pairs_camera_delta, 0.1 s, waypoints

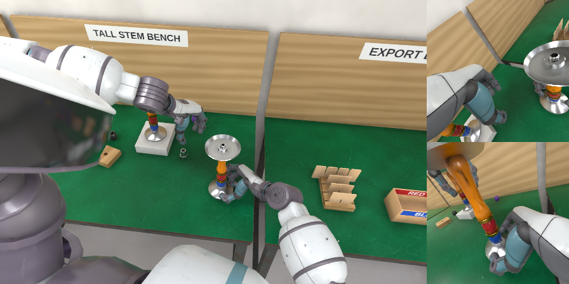R 30 159 1011, -78 41 48, 3 -74 67, 37, tips 22 18 143, 22 98 144, 9 54 93. L -80 -28 973, 0 69 72, -62 56 -54, 55, tips 21 -21 153, 33 -98 155, 9 -96 154. Base. Camera 865, 1 -69 -73

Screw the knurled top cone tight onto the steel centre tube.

R: position x=+0 y=+8 z=+5 rotation rx=-1.4 ry=+0.5 rz=-0.4 grip=-1 thumb thumb_x=-1 thumb_y=+1 thumb_z=-1 index index_x=-3 index_y=+1 index_z=+0 middle middle_x=+0 middle_y=+0 middle_z=-1 | L: position x=-32 y=+16 z=+68 rotation rx=-0.1 ry=-7.3 rz=-7.5 grip=-11 thumb thumb_x=+0 thumb_y=-4 thumb_z=+0 index index_x=+0 index_y=+7 index_z=+0 middle middle_x=+0 middle_y=+7 middle_z=+0 | base forward=+0 left=+0 turn_left=-0.1
